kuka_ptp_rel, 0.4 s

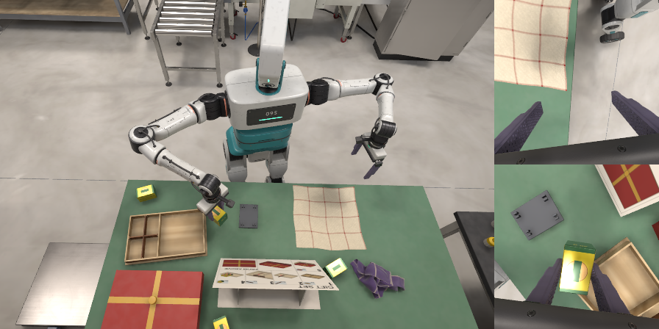R joints 107 61 -112 113 95 -80 12, 417 -288 947, 0 1 -100, 62 -79 0, 51. L joints 114 94 -109 124 -89 95 -60, 320 420 972, 0 0 -100, -100 0 0, 128. Torso joints 386. Base. Camera 860 -267 2017, -52 13 -84, 21 98 2

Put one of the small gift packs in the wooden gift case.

R: PTP_REL {A1 0.44, A2 14.70, A3 0.22, A4 -5.21, A5 -2.59, A6 -3.71, A7 -2.75}
R: GRIP(43.9)
L: PTP_REL {A1 -0.18, A2 0.05, A3 -0.20, A4 0.08, A5 -0.23, A6 -0.32, A7 0.02}
SET_torso({t1 2.0})
